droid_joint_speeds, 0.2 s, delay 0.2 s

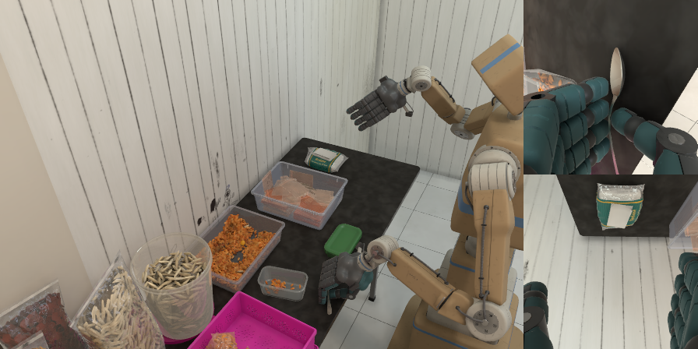R joints 26 40 131 31 -98 -59, 576 -304 1066, 77 0 -64, 0 100 0, 156, tips 0 -96 181, 43 93 184, 14 93 184, -14 93 184, -43 93 184. L joints -19 37 128 16 -72 36, 399 422 783, 55 18 -82, -78 -25 -58, 2, tips 0 14 179, 43 -13 183, 14 -13 183, -14 -13 183, -43 -13 183. Torso joints 490. Camera -29 1410 2031, 45 -68 -58, -85 -52 -6

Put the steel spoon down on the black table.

[0.00, 0.00, 0.00, 0.00, 0.00, 0.00, 0.00, 0.000, 0.000, 0.000, 0.000, 0.000, 0.000, 0.000, 0.000, 0.000, 0.000, 0.000, 0.000, 0.000, 0.000, 0.000, 0.00, 0.00, 0.00, 0.00, 0.00, 0.00, 0.85, 0.000, 0.000, 0.000, 0.000, 0.000, 0.000, 0.000, 0.000, 0.000, 0.000, 0.000, 0.000, 0.000, 0.000, 0.000, 0.000]
